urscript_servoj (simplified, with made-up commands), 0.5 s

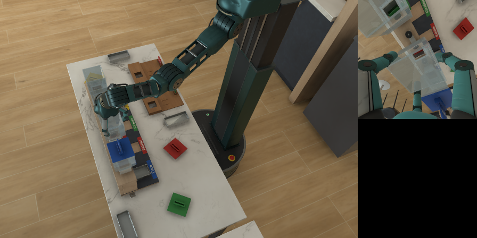R joints -22 68 48 -42 -105 -114, 654 152 301, 0 -1 -100, -51 86 -1, 92, tips 0 -57 153, 44 25 152, -48 28 152. Torso joints 644. Base. Camera 710 849 1347, -26 -49 -83, -92 38 6
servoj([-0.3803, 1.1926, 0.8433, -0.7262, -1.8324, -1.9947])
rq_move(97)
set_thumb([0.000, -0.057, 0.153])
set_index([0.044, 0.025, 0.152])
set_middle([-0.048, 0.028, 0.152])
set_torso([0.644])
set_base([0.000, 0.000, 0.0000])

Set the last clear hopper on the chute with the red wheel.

servoj([-0.3773, 1.1685, 0.8711, -0.7212, -1.8188, -1.9981])
rq_move(122)
set_thumb([0.000, -0.040, 0.152])
set_index([0.025, 0.014, 0.149])
set_middle([-0.027, 0.015, 0.149])
set_base([0.000, 0.000, -0.0004])
